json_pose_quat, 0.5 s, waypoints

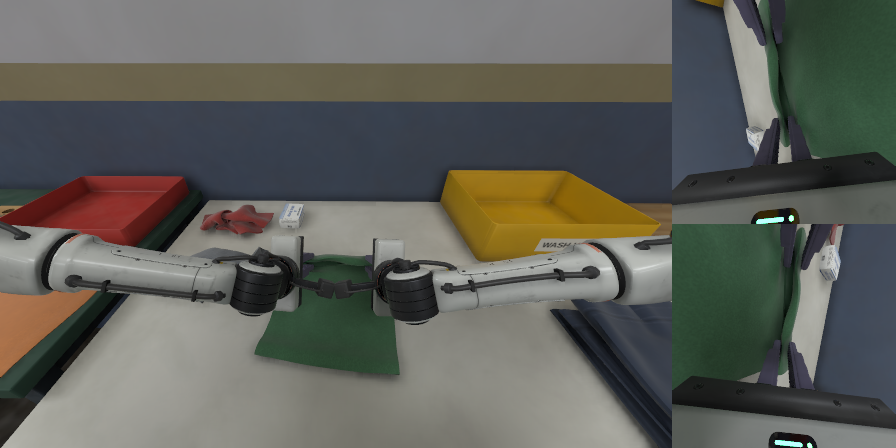R 581 -82 33, 81 6 -59, 59 -4 81, 15. L 589 67 32, 79 -16 -59, -59 3 -81, 16. Base. Head 0 36. Camera 158 0 450, 81 0 -58, 0 -100 0
{"right": {"position": [0.581, -0.082, 0.033], "rotation": [0.295, 0.631, 0.629, 0.346], "gripper": 0.015}, "left": {"position": [0.589, 0.067, 0.032], "rotation": [0.273, -0.594, 0.665, -0.362], "gripper": 0.016}, "base": [0.000, 0.000, 0.000], "head": [0.001, 0.621]}

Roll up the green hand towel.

{"right": {"position": [0.570, -0.081, 0.047], "rotation": [0.234, 0.660, 0.652, 0.291], "gripper": 0.023}, "left": {"position": [0.579, 0.067, 0.046], "rotation": [0.217, -0.621, 0.689, -0.304], "gripper": 0.026}, "head": [-0.015, 0.621]}
